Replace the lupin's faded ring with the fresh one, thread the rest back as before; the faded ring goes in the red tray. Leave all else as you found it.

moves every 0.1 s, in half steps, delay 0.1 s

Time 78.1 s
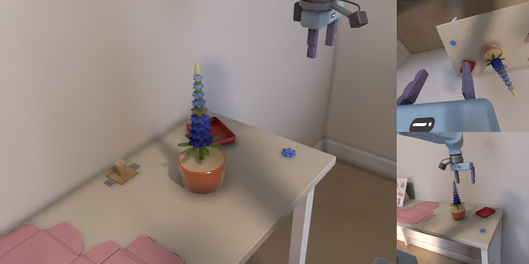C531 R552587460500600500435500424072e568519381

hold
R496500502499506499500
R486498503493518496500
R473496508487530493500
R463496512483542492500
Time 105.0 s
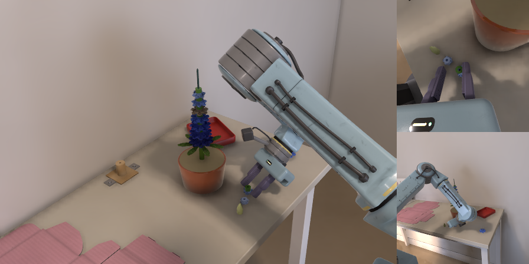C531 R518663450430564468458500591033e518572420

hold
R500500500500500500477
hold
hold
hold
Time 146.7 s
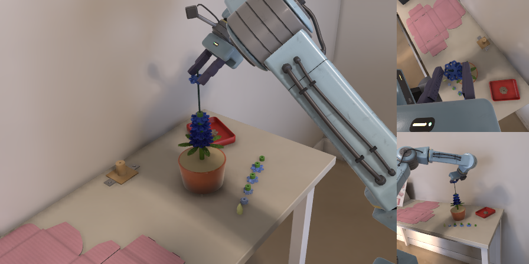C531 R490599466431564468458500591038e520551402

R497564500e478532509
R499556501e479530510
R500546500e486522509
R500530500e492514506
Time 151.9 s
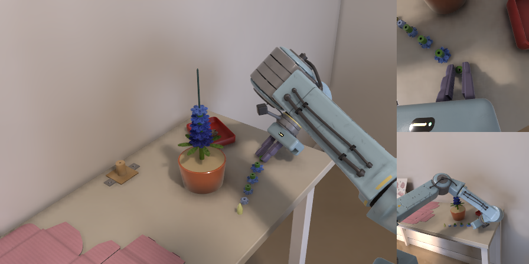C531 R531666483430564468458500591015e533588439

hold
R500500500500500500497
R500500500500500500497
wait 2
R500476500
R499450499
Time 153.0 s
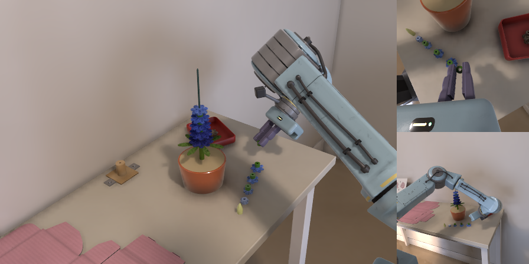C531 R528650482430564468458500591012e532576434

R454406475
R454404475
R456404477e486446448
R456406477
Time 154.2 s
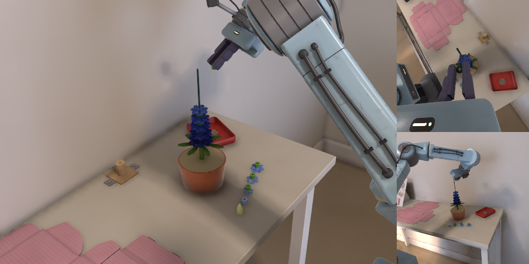C531 R500591467431565468458500591012e527545403

R494490497
R499498499
hold
hold
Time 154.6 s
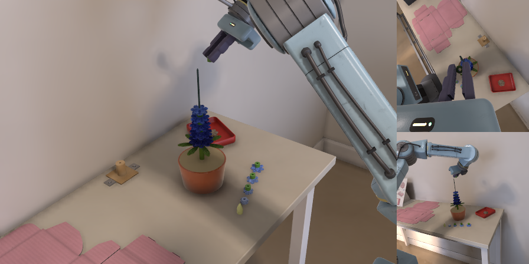C531 R498588466431564468458500591012e527544402

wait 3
R486500495
R474500489
R470502485
R473502488
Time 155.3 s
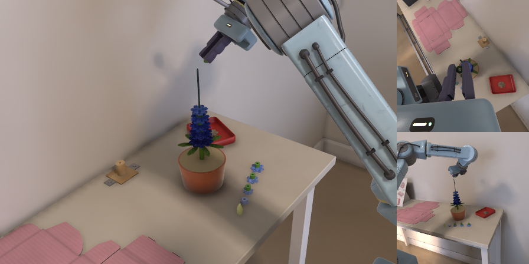C531 R496588466430564468458500591012e526544400

R480504492
R490506496
R496508499
R499512499
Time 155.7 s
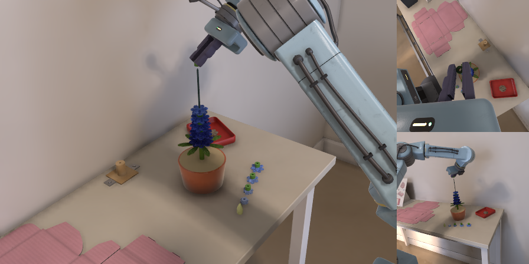C531 R491589463430564468458500591012e523545398

R500516500
R500518500
R500532500
R500550500e480522506
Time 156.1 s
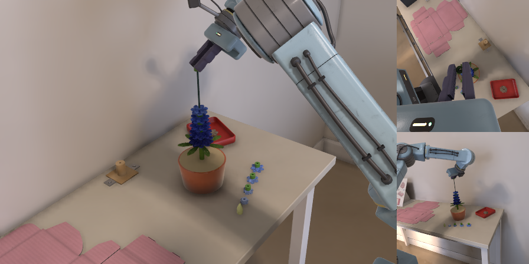C531 R491592463430564468458500591012e522546399

R499566501e475530509
R497574500e475534512
R497570500
R497560500
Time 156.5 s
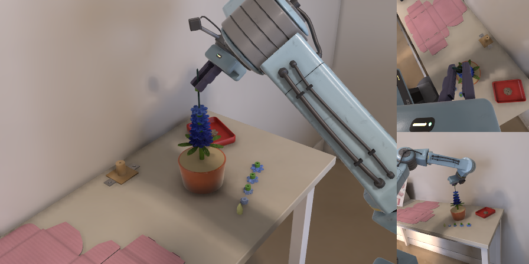C531 R491605463430564468458500591012e517552401

R500538500
R500520500
hold
R499502501
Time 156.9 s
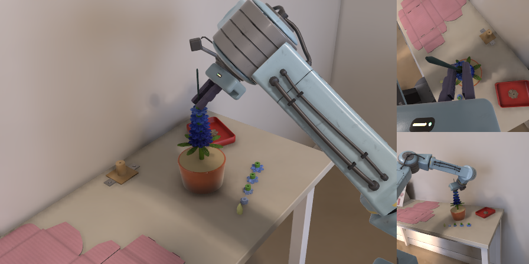C531 R491614463430564468458500591012e515556402

hold
hold
R499502499500500500509
hold
hold
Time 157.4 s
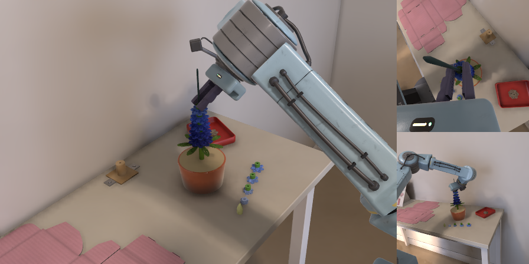C531 R491614463430564468458500591019e515556402

hold
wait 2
R519498512500500500526
R540502525
R554522530
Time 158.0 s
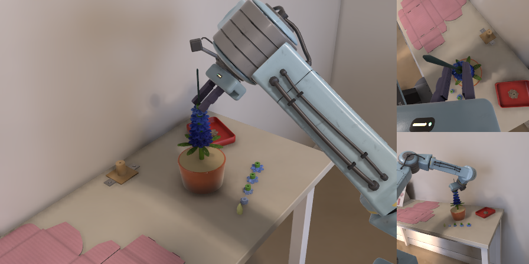C531 R492614464430564468458500591024e516556403

R557546527
R558570523e514532549
R558584520e510544551
R557592521
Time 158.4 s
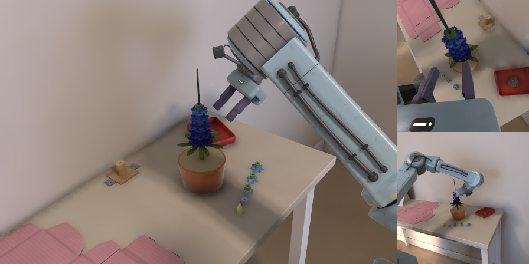C531 R505623470430564468458500591047e521559413

R560592521
R558588520
R557586519
R550576517
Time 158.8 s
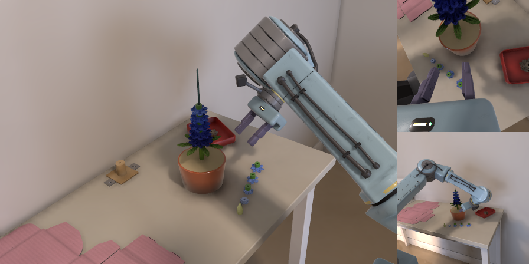C531 R518643474430564468458500591047e525570425

R540562516e513548535
R527542509
R517526505
R509510503
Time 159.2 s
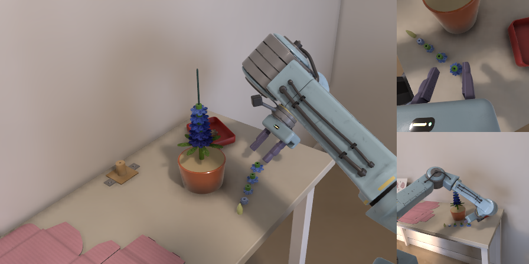C531 R526656477430564468458500591047e529580433

R501504501
hold
hold
R490518493
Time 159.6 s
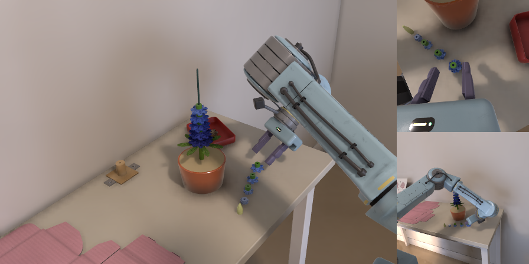C531 R528659478430564468458500591047e530581434

R483534486
R486536486
R497528492
R500516497
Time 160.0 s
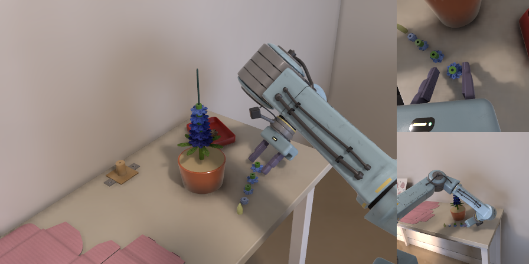C531 R525665475430564468458500591047e527584434

hold
hold
R500500500500500500482
hold
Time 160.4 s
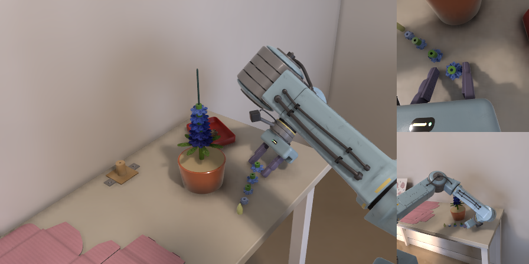C531 R525666475430564468458500591047e527585434

hold
hold
R500500500500500500494
hold
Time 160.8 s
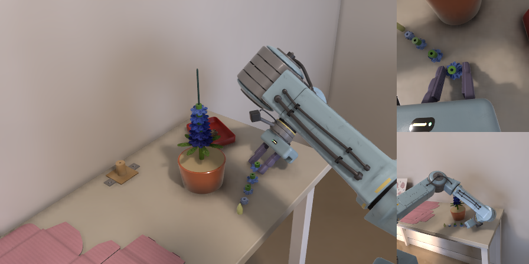C531 R525666475430564468458500591033e527585434

hold
hold
R500478500
R499452499
R490424496
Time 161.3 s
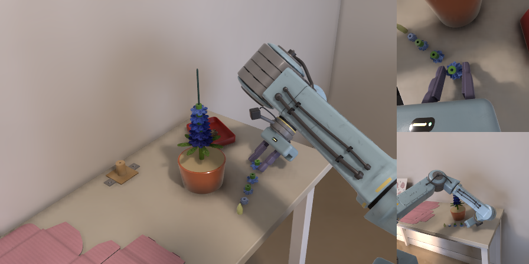C531 R525663475430564468458500591032e527584434

R480408495e494438463
R469400492
R462404491
R459402491
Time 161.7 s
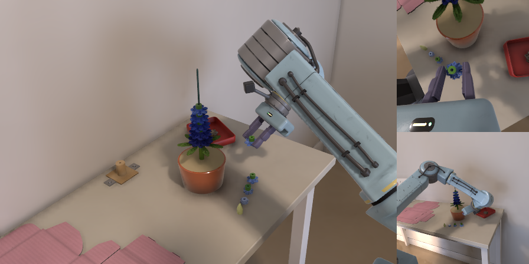C531 R521645474430564468458500591032e526571427

R460404490
R460404490e493452455
R462406491500500500500e493460458
R459406491
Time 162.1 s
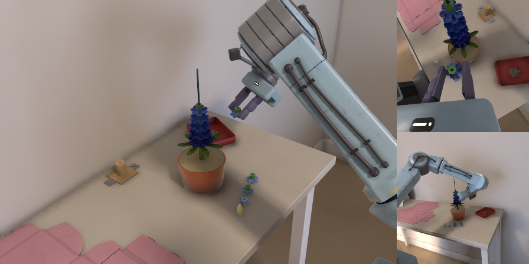C531 R511621472431564468458500591032e525558416

R459402491
R462404491
R463410492
R469424492
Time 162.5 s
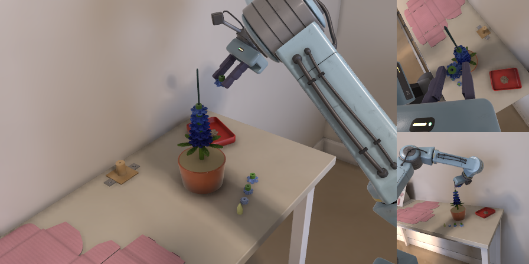C531 R502600470431565468458500591032e526550408

R473440493
R483458495e498494490
R490476499
R494490500
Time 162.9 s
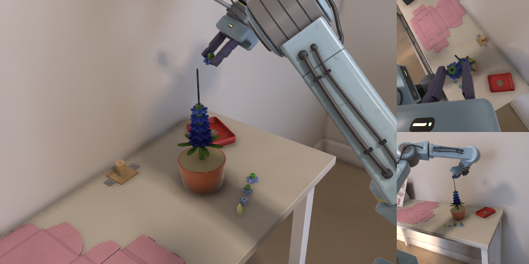C531 R497588469431564468458500591032e527546404

hold
hold
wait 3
R487500493
R476500488
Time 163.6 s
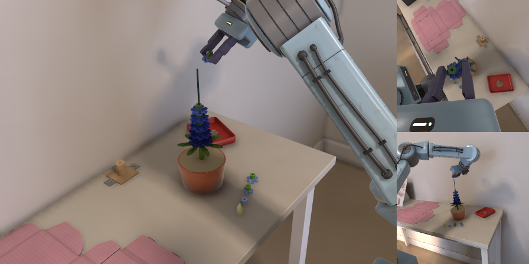C531 R497588469430564468458500591032e527546404

R471502486
R474502489
R480504492
R487508496
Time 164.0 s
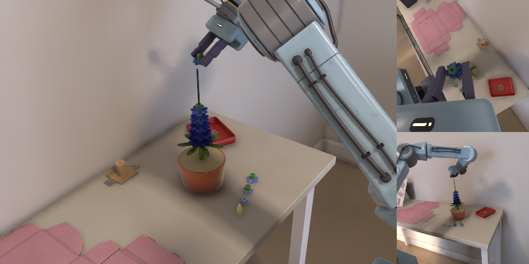C531 R491588466430564468458500591032e523547401

R496510499
R500510500
R500512500
R500518500
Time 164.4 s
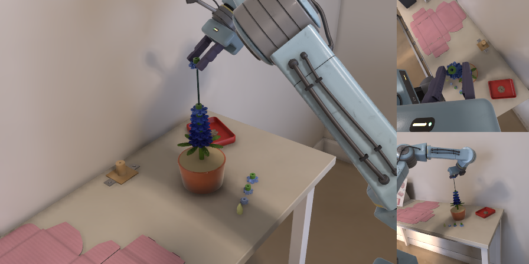C531 R490590466430564468458500591032e522547401

R500532500
R500546500
R497560500
R500566500e475530509
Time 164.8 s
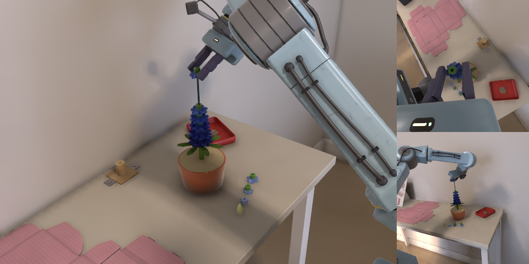C531 R490597466430564468458500591032e520550401

R500562500
R497552500
R500534500
R499518501
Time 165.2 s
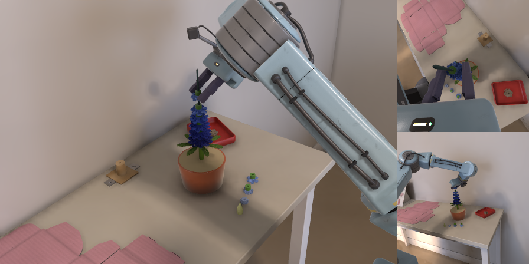C531 R490608465430564468458500591032e516555403

hold
R499502499
hold
hold
R500502500500500500510
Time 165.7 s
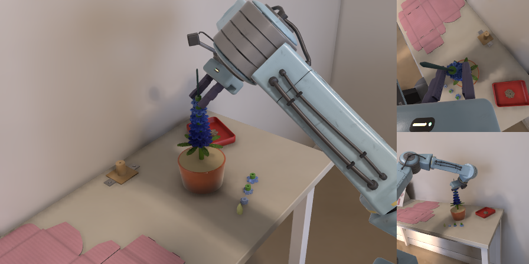C531 R490612465430564468458500591032e515556404

R500502500500500500507
hold
hold
hold
hold
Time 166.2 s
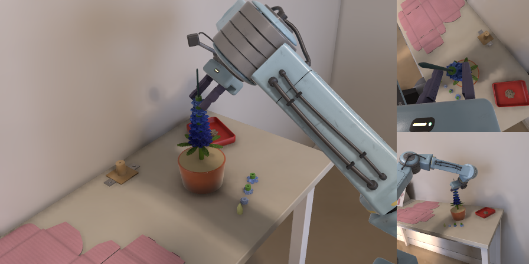C531 R490612465430564468458500591040e515556404

R519498512500500500504
R542500523
R557518524
R561542517
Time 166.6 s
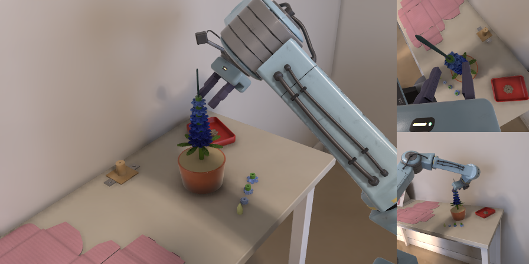C531 R496612469430564468458500591044e518556406

R558570506
R552588495e501532531
R549598489e494542533
R551598490
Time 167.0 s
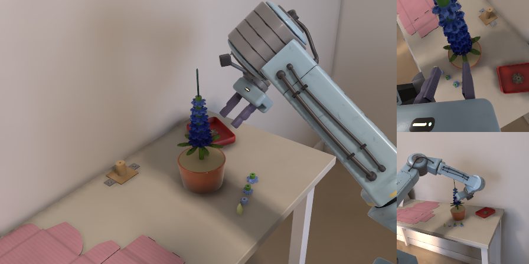C531 R508629469430564468458500591044e521560414

R548596491
R548594491
R541580492
R534564494
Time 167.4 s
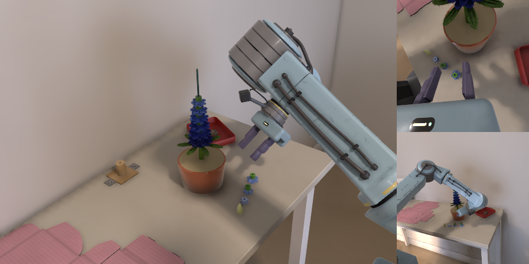C531 R519650467430564468458500591044e522569422

R523544494e499532518
R514528497
hold
hold
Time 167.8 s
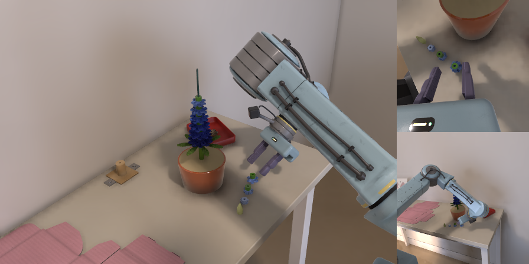C531 R523658466430564468458500591044e523576427

R500500500
hold
R499504499
R491518492
R483532486
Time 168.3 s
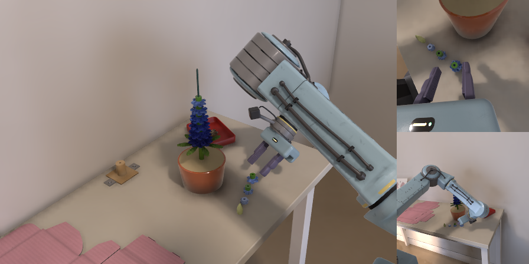C531 R523659466430564468458500591044e523576427

R487534488
R496528493
R501516496
hold
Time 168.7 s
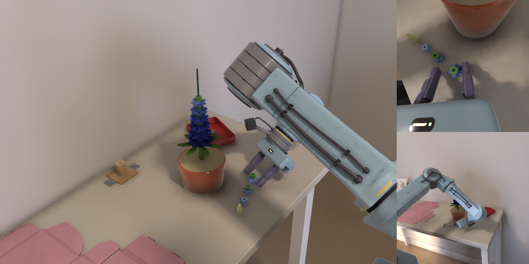C531 R521665463430564468458500591044e520581427

hold
hold
R500500500500500500482
hold
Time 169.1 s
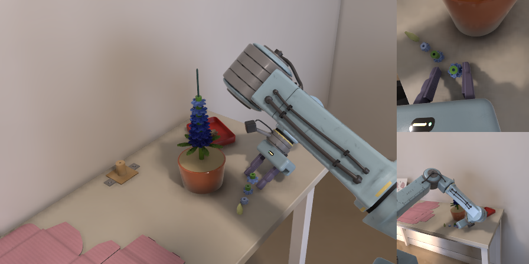C531 R521666463431564468458500591044e520581427

hold
hold
R500500500500500500495
hold
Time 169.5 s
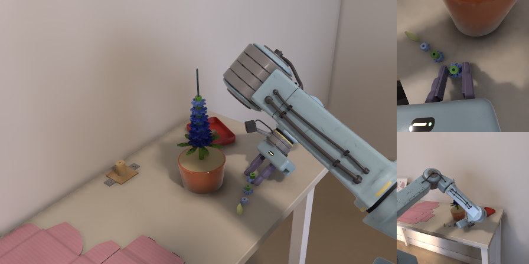C531 R521666463431564468458500591028e520581427

hold
R500478500
R497452500
R492426500
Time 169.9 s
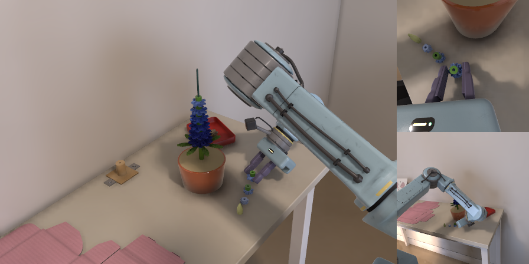C531 R521664463430564468458500591028e520580427

R483410503e502440466
R475400506e501440459
R468400508e502444460
R466404506e503448462
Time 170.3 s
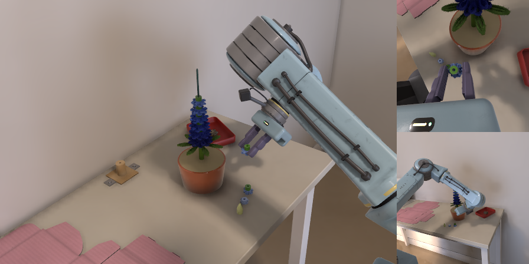C531 R517643464431565468458500591028e521567420

R466406506e505452463
R466406506e508458466
R466404506
R466402506
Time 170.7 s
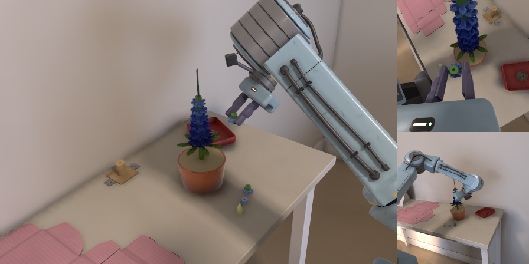C531 R509621466431565468458500591028e522556411

R465404508
R465404508
R468410505e507480481
R473424505
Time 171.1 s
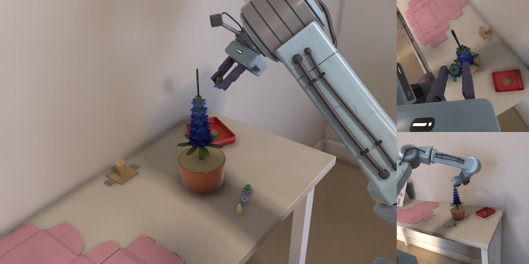C531 R501600467431565468458500591028e525548405

R477440506
R487458505
R492476500
R494490500
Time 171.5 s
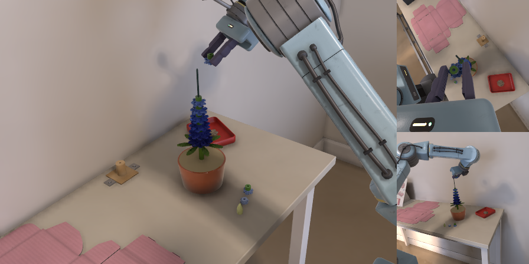C531 R497588468431564468458500591028e526546404

hold
hold
hold
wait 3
R489500495
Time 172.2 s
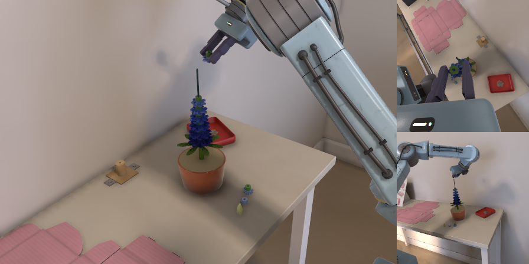C531 R497588468430564468458500591028e527546403

R477500489
R471502486
R473502488
R480504492
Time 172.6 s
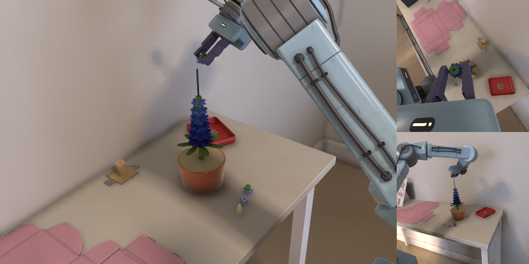C531 R493588466430564468458500591028e524546401

R489506495
R496510499
R499512499
R500514500
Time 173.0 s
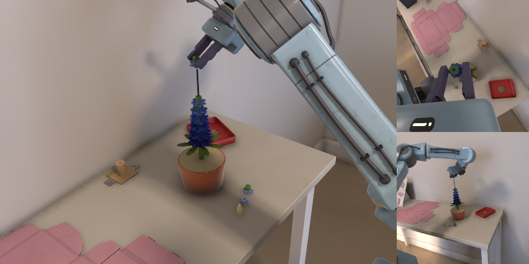C531 R490589465430564468458500591028e522547400

R500518500
R500536500
R499554501
R499564501e475530509
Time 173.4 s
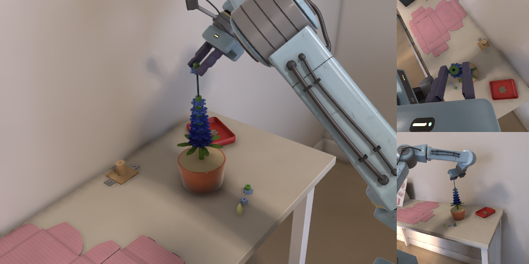C531 R490594465430564468458500591028e521548401

R499560501
R499542499
R499520499
R499508499
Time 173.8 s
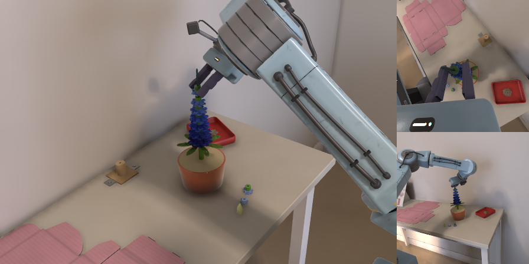C531 R490605465430564468458500591028e517554402

hold
R499502501
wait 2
R500502500500500500510
R500502500500500500508
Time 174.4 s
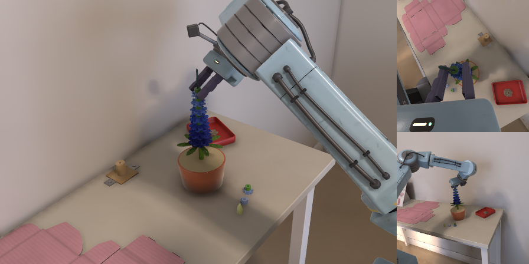C531 R490607465430564468458500591028e516554403

hold
hold
hold
hold
R517498511500500500504
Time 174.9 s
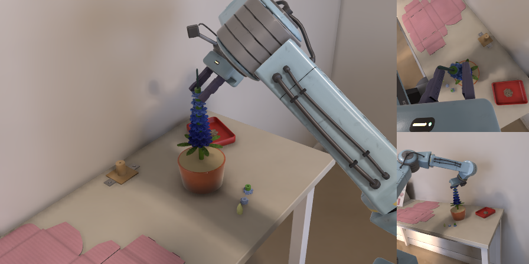C531 R490607465430564468458500591036e516554403

R536498520
R549512522
R553532512
R548560496
